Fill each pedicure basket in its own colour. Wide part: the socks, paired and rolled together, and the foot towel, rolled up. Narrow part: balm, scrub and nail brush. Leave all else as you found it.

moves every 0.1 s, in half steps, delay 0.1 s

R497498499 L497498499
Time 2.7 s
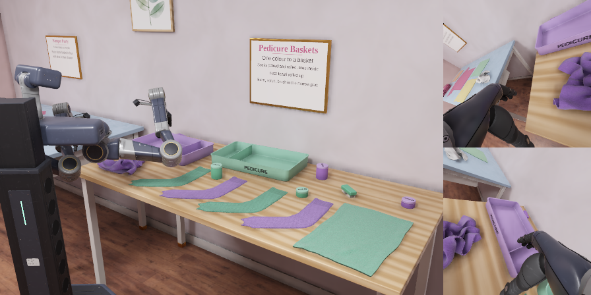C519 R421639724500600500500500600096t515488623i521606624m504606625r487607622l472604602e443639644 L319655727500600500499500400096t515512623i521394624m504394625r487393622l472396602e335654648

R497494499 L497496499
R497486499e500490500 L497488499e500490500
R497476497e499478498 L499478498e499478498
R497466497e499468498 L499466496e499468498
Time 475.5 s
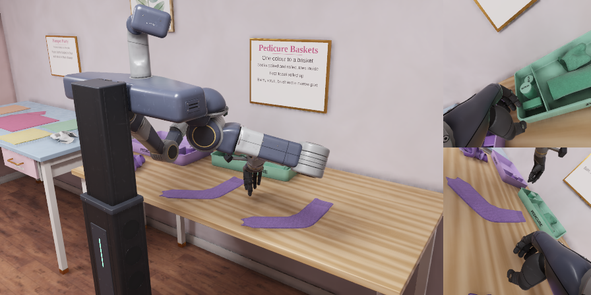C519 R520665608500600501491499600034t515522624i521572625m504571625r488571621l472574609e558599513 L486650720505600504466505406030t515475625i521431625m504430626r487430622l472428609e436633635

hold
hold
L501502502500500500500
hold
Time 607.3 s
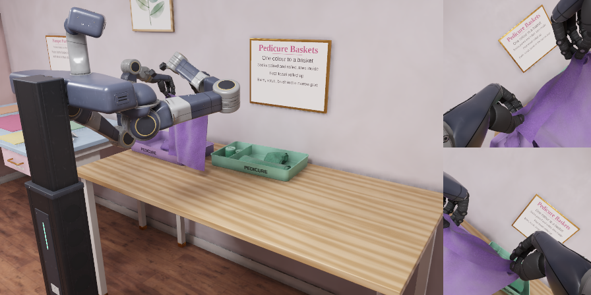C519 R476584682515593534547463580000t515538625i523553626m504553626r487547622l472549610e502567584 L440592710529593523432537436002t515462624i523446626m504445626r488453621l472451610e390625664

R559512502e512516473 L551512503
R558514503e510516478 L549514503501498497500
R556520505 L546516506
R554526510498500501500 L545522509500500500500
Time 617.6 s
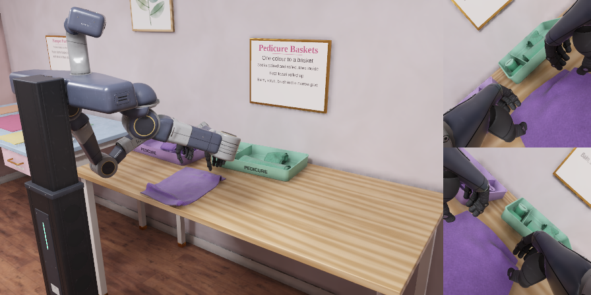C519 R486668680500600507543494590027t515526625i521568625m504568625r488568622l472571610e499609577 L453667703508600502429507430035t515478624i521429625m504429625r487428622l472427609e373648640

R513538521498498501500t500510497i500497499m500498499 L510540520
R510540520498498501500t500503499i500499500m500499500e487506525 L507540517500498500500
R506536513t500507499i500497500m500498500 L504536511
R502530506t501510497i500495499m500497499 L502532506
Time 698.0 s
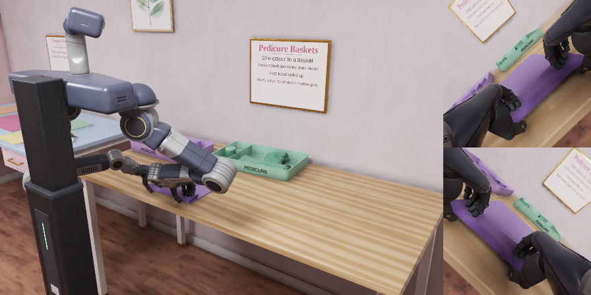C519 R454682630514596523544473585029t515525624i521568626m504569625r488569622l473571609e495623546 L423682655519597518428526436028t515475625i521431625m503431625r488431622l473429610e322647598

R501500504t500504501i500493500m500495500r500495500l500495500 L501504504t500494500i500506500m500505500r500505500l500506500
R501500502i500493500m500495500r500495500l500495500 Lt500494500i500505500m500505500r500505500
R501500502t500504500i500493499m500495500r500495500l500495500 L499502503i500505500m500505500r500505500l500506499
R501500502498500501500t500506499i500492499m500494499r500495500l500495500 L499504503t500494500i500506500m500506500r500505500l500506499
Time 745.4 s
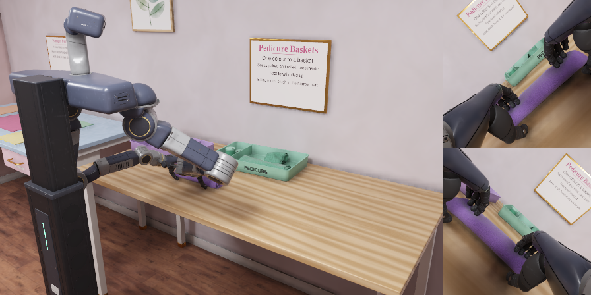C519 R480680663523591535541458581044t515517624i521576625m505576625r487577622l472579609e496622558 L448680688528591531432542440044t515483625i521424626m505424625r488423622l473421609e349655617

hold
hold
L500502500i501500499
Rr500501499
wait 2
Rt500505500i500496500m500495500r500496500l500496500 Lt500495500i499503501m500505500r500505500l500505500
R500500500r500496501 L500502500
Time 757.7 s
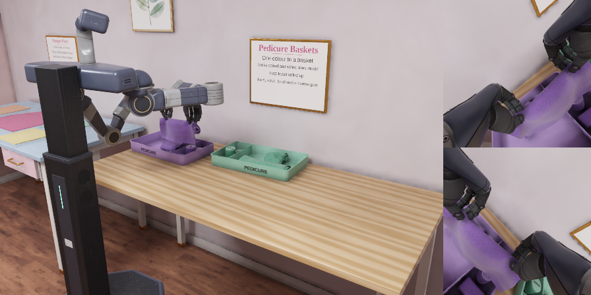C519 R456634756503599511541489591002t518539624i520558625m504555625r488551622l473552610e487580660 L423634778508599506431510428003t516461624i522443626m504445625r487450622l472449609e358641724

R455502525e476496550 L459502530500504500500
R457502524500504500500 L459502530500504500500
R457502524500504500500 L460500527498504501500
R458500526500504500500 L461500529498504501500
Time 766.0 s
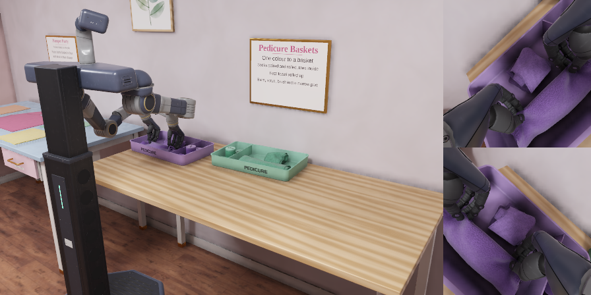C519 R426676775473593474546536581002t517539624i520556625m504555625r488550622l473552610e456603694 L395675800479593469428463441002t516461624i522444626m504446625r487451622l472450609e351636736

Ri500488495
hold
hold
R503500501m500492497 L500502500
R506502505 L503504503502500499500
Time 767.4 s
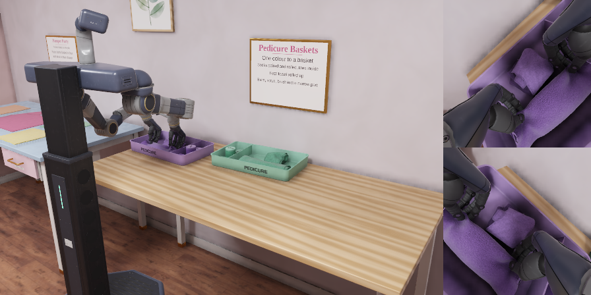C519 R427677777474593474545536582002t518538624i521556625m504554626r488549622l473551610e454603694 L397677802480593470428465440002t516461624i522444626m504446625r487450622l472449609e351635737

Rt497488500i500510500m500512500r500517501l500516500 Lt499513500i500490499m500488500r500484500l500484500
Rt497486501i500510501m500511501r501511499 Lt499514501i500490499m500489500l501490499
Rm500506500r500507500l501508500 Lt499512501i500494500m500495501r500493500l501493499
Rt500497500i500502500m500502500 Lt499508500
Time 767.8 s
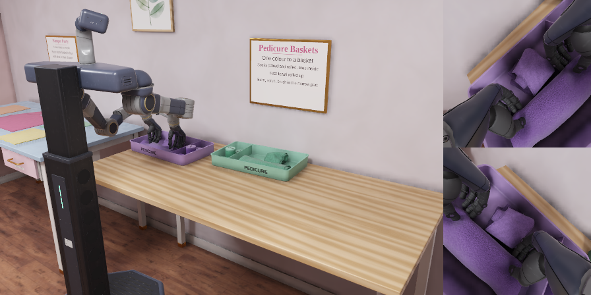C519 R428676777474593474546536582022t515529624i521566625m504566625r488566622l472567610e454603694 L397676802480593470428465440022t516471624i521434625m504434625r487435622l472433609e352635737

Rm500499500 Lt499504500
Rt500501500i500499500 Lt500498500i500501500m500501500
Lt500496500
hold
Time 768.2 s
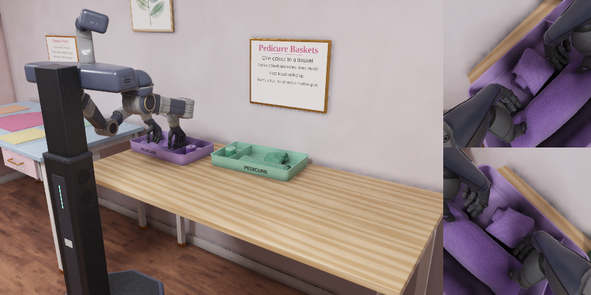C519 R428676777474593474546536582027t515526624i521568625m504567625r487568622l473570610e454603694 L397676802480593470428465440031t515478624i521432625m504432626r487432622l472430609e352635737

hold
hold
R502490499504500499500e503490503 L502492499502500499500t500499500
R505482503505500496500 L505482503506500498500
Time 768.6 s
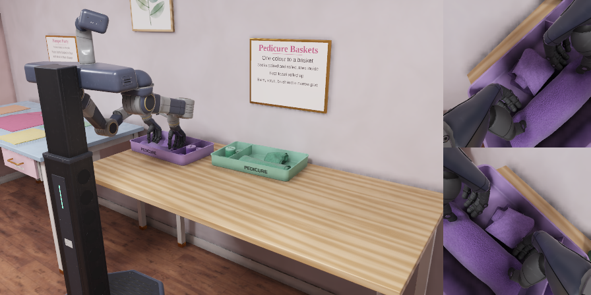C519 R427676777474593474546535582026t515526624i521567626m504567625r487568622l473570610e454603694 L397676802480593470428465440027t515475624i521433625m504433626r487432622l472430609e352635737

R506472505506500494500 L506470505509500495500
R503464503508500493500 L505464503510500493500
R504460501510500493500 L504462501510500491500
R501464497512500492500 L501464497510500491500
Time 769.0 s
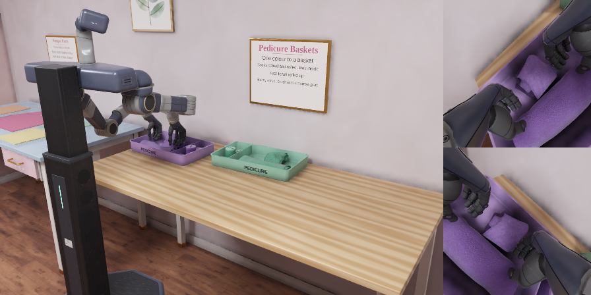C519 R429670778479596480547528583026t515526624i521567626m504567625r487568622l473570610e457599694 L398670804484596476427472438026t515474624i521433625m504433626r487432622l472430609e351635737

R499464496512500490500 L499464496510500493500
R496464495510500491500 L498464494510500493500
R493464492510500493500e513476496 L495464491510500491500
R492464488510500493500 L490464488510500491500
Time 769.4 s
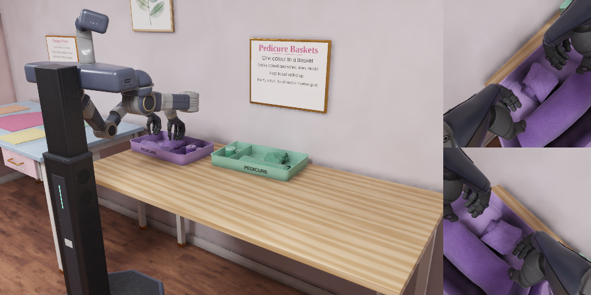C519 R429662778485598488549518585026t515526624i521567626m504567625r487568622l473570610e461595693 L398662804490598483425482436026t515474624i521433625m504433626r487432622l472430609e350637735

R489464485510500491500 L489464485510500493500
R486466481510500491500 L488466481510500493500
R488470483508500493500 L486470483508500493500
R491474486506500494500 L489474485506502494500
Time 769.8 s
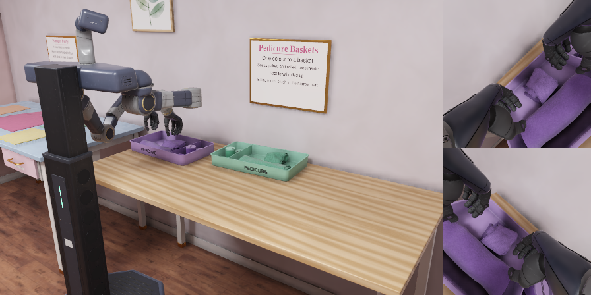C519 R427655776492600495550508586026t515526624i521567626m504567625r487568622l473570610e464590691 L396655801496600491424491435026t515474624i521433625m504433626r487432622l472430609e348641731

R492480488505500496500 L493480490505502494500
R493486492505500496500 L494486494503500497500
L496492495
hold
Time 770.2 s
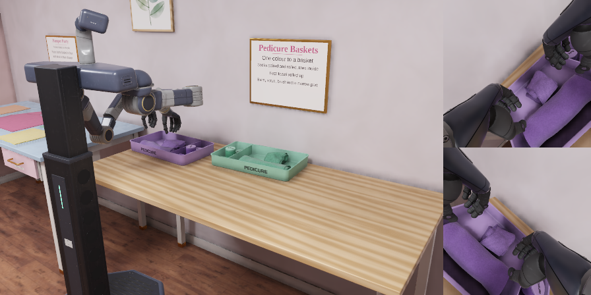C519 R425651774495600500550503587026t515526624i521567626m504567625r487568622l473570610e465588690 L395651799499600495424496436026t515474624i521433625m504433626r487432622l472430609e347642729

R499498498
hold
hold
L499498498502500499500
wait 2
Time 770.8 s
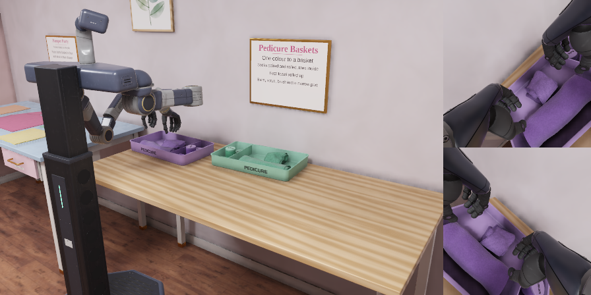C519 R425651774495600499550503587026t515526624i521567626m504567625r487568622l473570610e465588690 L395652799499600495424496436026t515474624i521433625m504433626r487432622l472430609e347642729

R500490487t500492500i500508500m500509500r500508500l500508500 L498492492t500508500i500491500m500491500r500492500l500492500
R502480474502500499500t500484500i500517500m500516500r500512500l500517500 L494486489t500517500i500483500m500484500r501488500l500484500
R504470461503502497500t500476500i500524500m500519500r500519500l500520499e525478479 L490480482501498497500t500524500i500476500m500482500r501481500l500480499
R503462451505502496500t500473500i500526500m500521501r500525500l500520496e523476480 L486476477503498497500t500527500i500474500m500479501r500475500l500479496
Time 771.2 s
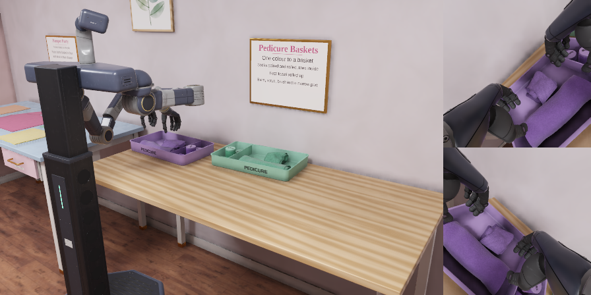C519 R426649771495600500550502586047t515516624i521578626m504578626r487577622l473582610e467587689 L394650798500600495424497435048t515484625i521421625m504422626r488423622l472419609e347643729

R504460448505502496500t500476499i500521499m500525500r500523500l501514495e528474474 L486472475503498497500t500522499i500479499m500475499r500475500l500482494
R506462448503504497500r500516499l500510495 L486474477503498497500t500515498i500488499m500480499r500481499
R512468446501504497500i500506498r500510499l499508496 L486476477503498497500i500494499l500493496
R516470445503504497500i500503499l499506497 L486476475503498497500i500497499
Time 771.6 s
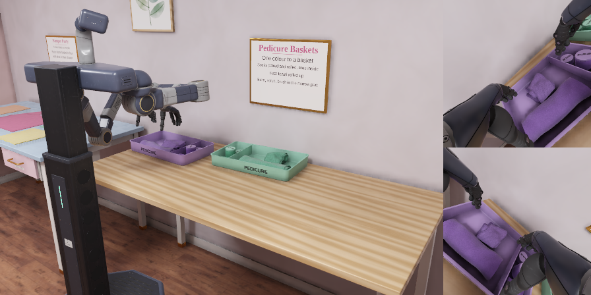C519 R427640760498600504552498585096t515489623i521603625m504605626r487602622l473599605e473582684 L391644793503600498425501434096t515510624i521396625m504395625r488395622l472398604e346644727

R520478443503504497500 L485478473501498496500
R523484440503504497500t500499500e529490459 L485478471501498496500
R527488441501504497500e532486454 L485480471503498497500
R528490443501504497500e526488456 L484484469503498497500
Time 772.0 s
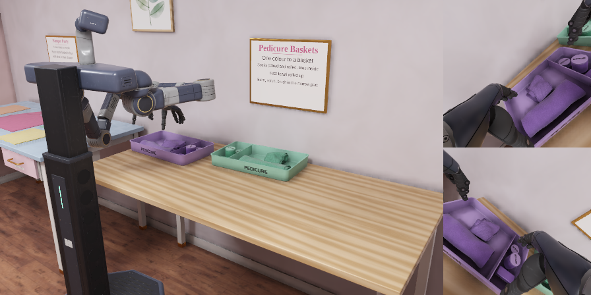C519 R432636748501600507555494583096t515488623i521606624m504606626r487607622l472604602e479579675 L388640788506600500426504433096t515512623i521398625m504394625r488393622l473399604e345646725

R528492443503504497500e528492451 L484486469503498497500
R528492443501506497500e525496452 L483488468501498497500
R528490443502506499500e523490448 L485486467503498497500
R528492443503504497500 L485492467503498497500
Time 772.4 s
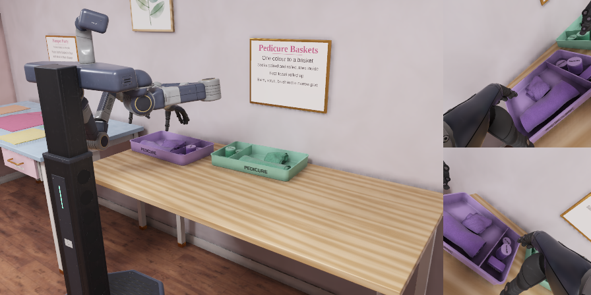C519 R439634736502600509558491581096t515488623i521606624m504606626r487607622l472604602e485577665 L385637781508600503427508432096t515512623i521399626m504394625r488393622l473399604e343648721

R528490443503504497500 L485490467503498497500
R528492443501506497500 L485492465501498497500
R529490445501506497500e516488438 L485490467501498497500
R529490445503504497500 L485492467503498497500
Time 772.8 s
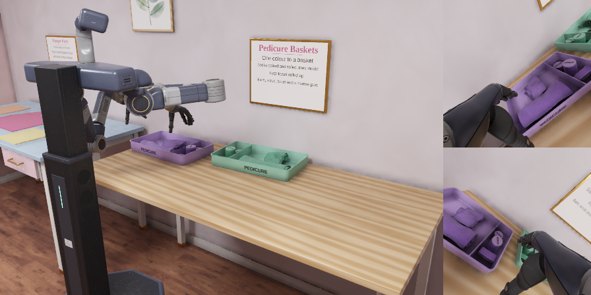C519 R445632724505599511561488579096t515488623i521606624m504606626r487607622l472604602e490576652 L382635774510599505429511431096t515512623i521399626m504394625r488393622l473399604e341650716

R526492443503504497500 L483492468503498497500
R526490443502504499500 L483490468503498497500
R528492443502504499500e502490420 L483490468503498497500
R528492443503506497500e498488421 L485492467501498497500
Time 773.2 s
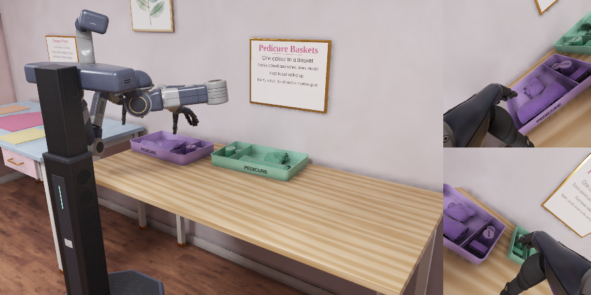C519 R452631712506599513563486576096t515488623i521606624m504606626r487607622l472604602e492574637 L379633768513599508430515430096t515512623i521399626m504394625r488393622l473399604e339652712

R524492450e491492427 L486492471501498497500
R518494458501504497500e492494435 L488494476
R514494470 L490496482501500497500
R510496478 L492498488
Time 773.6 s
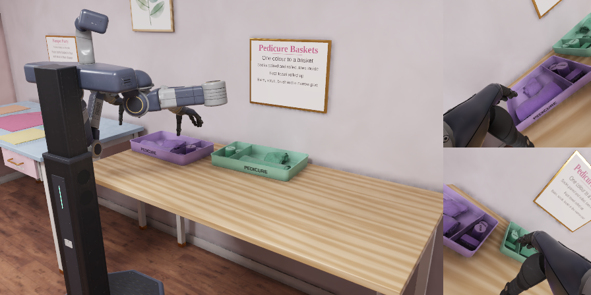C519 R457629702508599515565483574096t515488623i521606624m504606626r487607622l472604602e491572620 L377632762514599510431517429096t515512623i521399626m504394625r488393622l473399604e338653708

R505498488 L494498494
hold
hold
hold
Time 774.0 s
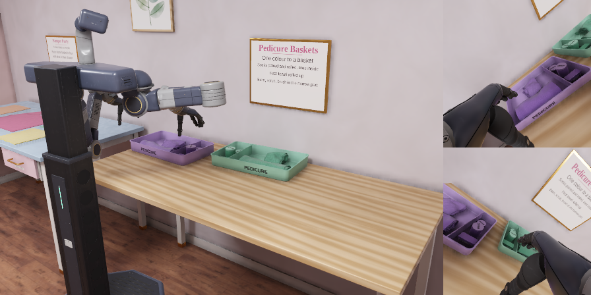C519 R458629700509599515565483574096t515488623i521606624m504606626r487607622l472604602e490571615 L376631761515598510431517429096t515512623i521399626m504394625r488393622l473399604e337654707

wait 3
R497498499
hold
R496498501
hold
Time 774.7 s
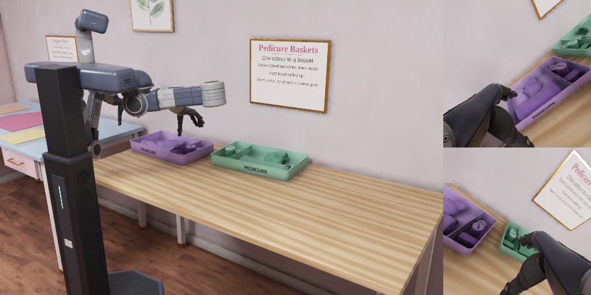C519 R458629700509599515565483574096t515488623i521606624m504606626r487607622l472604602e490571615 L376631761515598510431517429096t515512623i521399626m504394625r488393622l473399604e337654707

R497500499
hold
hold
hold
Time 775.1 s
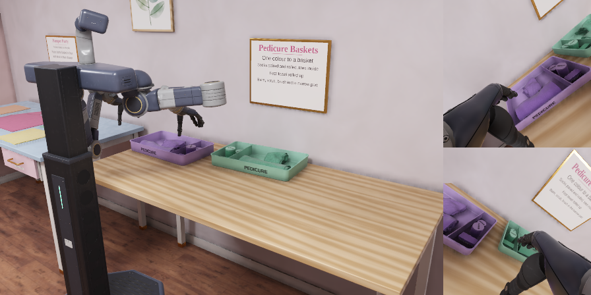C519 R458629700509599515565483574096t515488623i521606624m504606626r487607622l472604602e490572615 L376631761515598510431517429096t515512623i521399626m504394625r488393622l473399604e337654707

hold
hold
hold
hold
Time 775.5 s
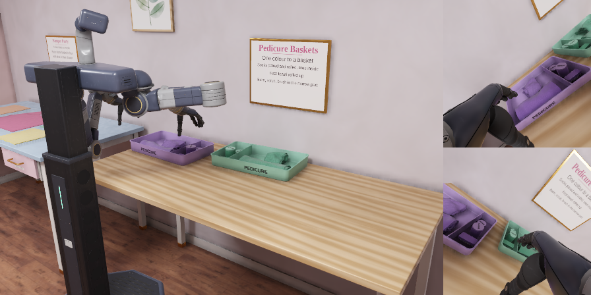C519 R458629700509599515565483574096t515488623i521606624m504606626r487607622l472604602e490572615 L376631761515598510431517429096t515512623i521399626m504394625r488393622l473399604e337654707

hold
hold
hold
hold
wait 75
done
